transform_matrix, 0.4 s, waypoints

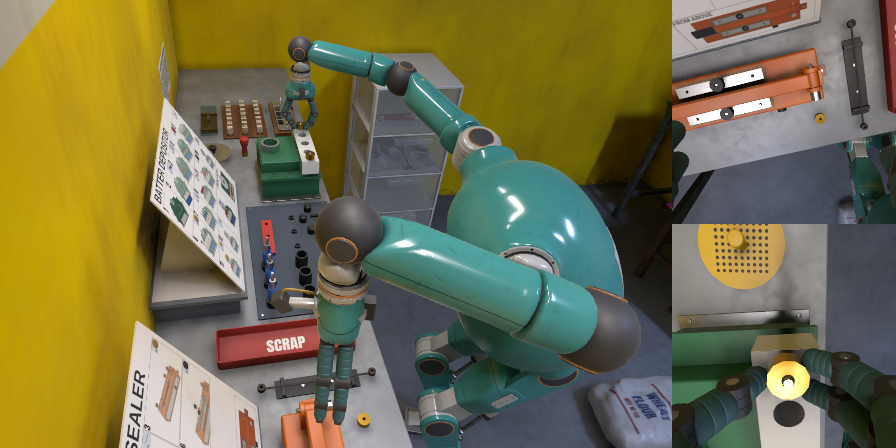R 572 -509 140, -1 -1 -100, -96 -29 1, 21, tips 0 -19 145, 12 20 147, -12 18 147. L 394 464 301, 0 0 -100, 0 -100 0, 126, tips 0 75 145, 12 -74 147, -12 -74 147. Base. Camera 397 858 862, 2 -78 -63, -99 -8 7
right matrix: 0.286 -0.958 -0.009 0.572 -0.958 -0.286 -0.008 -0.509 0.005 0.011 -1.000 0.140; gripper: 0.021; thumb: 0.000 -0.019 0.145; index: 0.012 0.020 0.147; middle: -0.012 0.018 0.147
left matrix: 1.000 0.000 0.000 0.394 0.000 -1.000 0.000 0.464 0.000 0.000 -1.000 0.301; gripper: 0.126; thumb: 0.000 0.075 0.145; index: 0.012 -0.074 0.147; middle: -0.012 -0.074 0.147
base: 0.000 0.000 0.000

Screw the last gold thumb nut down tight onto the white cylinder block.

right matrix: 0.862 -0.506 -0.013 0.572 -0.506 -0.862 -0.010 -0.509 -0.006 0.015 -1.000 0.140; gripper: 0.033; thumb: 0.000 -0.025 0.145; index: 0.012 0.025 0.147; middle: -0.012 0.024 0.147
